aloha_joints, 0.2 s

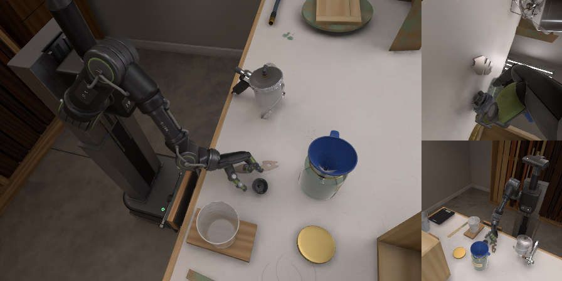R joints 142 -9 -8 119 -26 46 -45, 569 -153 935, 74 -39 -55, 47 88 0, 42, tips 16 11 113, 17 88 112, 6 50 70, -12 46 63, -26 44 58. Torso joints 762. Camera 635 -498 1678, -25 50 -83, 95 29 -12
[2.480, -0.151, -0.141, 2.077, -0.460, 0.796, -0.779, 0.51, 0.016, 0.011, 0.113, 0.017, 0.088, 0.112, 0.006, 0.050, 0.070, -0.012, 0.046, 0.063, -0.026, 0.044, 0.058, 0.762]

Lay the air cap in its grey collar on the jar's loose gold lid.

[2.462, -0.161, -0.149, 2.069, -0.446, 0.819, -0.801, 0.51, 0.016, 0.011, 0.113, 0.016, 0.089, 0.112, 0.006, 0.050, 0.071, -0.012, 0.046, 0.064, -0.026, 0.044, 0.058, 0.762]
